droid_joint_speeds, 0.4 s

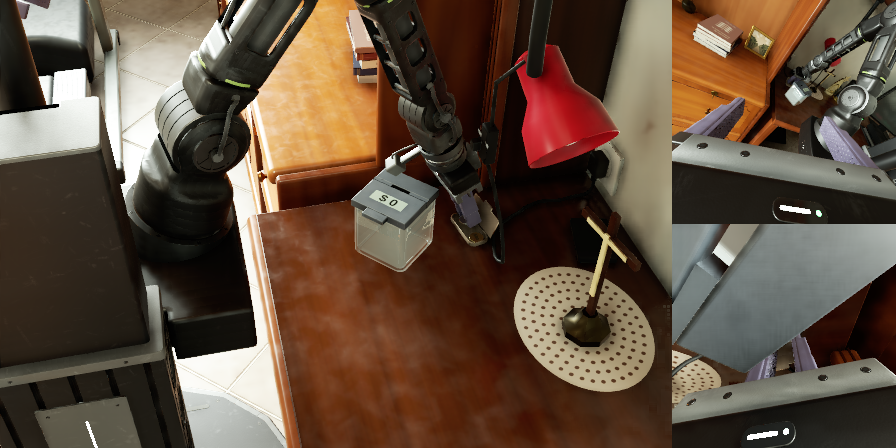R joints 77 8 -6 131 -19 0 15, 118 -619 30, 6 -35 -94, 98 18 0, 22. L joints 61 59 89 102 -9 73 126, 422 37 344, -29 -88 -37, -92 16 36, 110. Torso joints 532. Camera -902 -195 1008, 72 -14 -68, -20 -98 -2

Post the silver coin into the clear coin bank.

[0.53, -0.51, 0.53, 0.05, 1.12, 0.65, -1.55, 0.81, 0.00, 0.00, 0.00, 0.00, 0.00, 0.00, 0.00, 0.00, 0.000]
